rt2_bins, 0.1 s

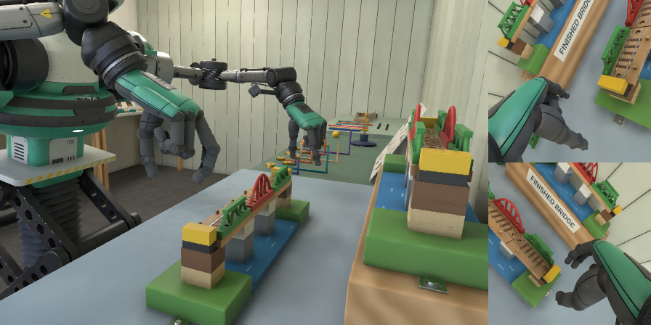R 498 -203 204, 1 0 -100, 96 29 1, 50, tips 15 14 125, 24 80 125, 6 79 125, -10 40 66, -22 39 60. L 562 272 139, 6 8 -100, -83 56 0, 55, tips 15 1 126, 15 -94 127, 6 -44 73, -10 -40 65, -21 -39 59. Base. Camera 770 -601 331, -38 89 -23, 92 40 2

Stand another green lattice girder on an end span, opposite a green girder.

0 128 128 128 128 128 128 123 128 128 128 128 128 128 128 128 128 128 128 128 128 128 128 128 128 128 128 128 128 144 128 126 128 128 130 128 128 128 128 128 128 127 128 128 127 128 133 125
